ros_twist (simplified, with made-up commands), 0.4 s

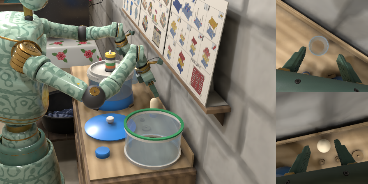R 639 -220 139, 43 1 -90, 0 -100 -1, 56. L 608 163 143, 39 14 -91, 34 -94 0, 72. Base. Camera 222 -1633 848, 21 87 -44, 97 -23 2

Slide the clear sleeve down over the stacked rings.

right_twist: {linear: {x: 0.000, y: 0.000, z: 0.000}, angular: {x: 0.00, y: 0.00, z: 0.00}}
right_gripper: {position: 0.056}
left_twist: {linear: {x: 0.042, y: 0.037, z: -0.029}, angular: {x: 0.00, y: 0.01, z: -0.01}}
left_gripper: {position: 0.072}
cmd_vel: {linear: {x: 0.000, y: 0.000}, angular: {z: 0.000}}
